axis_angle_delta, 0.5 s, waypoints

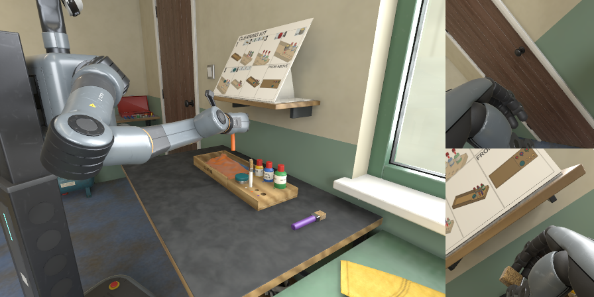R 431 -382 255, 69 67 -29, 70 -72 0, 16, tips 17 29 123, 25 61 124, 6 61 124, -13 42 57. L 432 262 94, 47 18 -86, -81 -30 -50, 25, tips 17 -26 123, 25 -67 124, 6 -67 124, -14 -67 121. Camera -308 -841 417, 79 54 -29, 56 -83 -1

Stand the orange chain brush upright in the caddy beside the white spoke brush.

right position: -5.7 -12.7 0.0; rotation: 0.55 -0.75 -0.37 17.1; gripper: 0.1; thumb: 0.2 1.9 -0.6; index: -0.1 -0.9 -0.3; middle: 0.0 -0.9 -0.4; ring: 0.0 -0.1 0.0
left position: 0.0 0.0 0.0; gripper: 2.5; thumb: 0.0 0.0 0.0; index: 0.1 -0.1 0.0; middle: 0.0 0.0 0.0; ring: 0.0 0.0 0.0
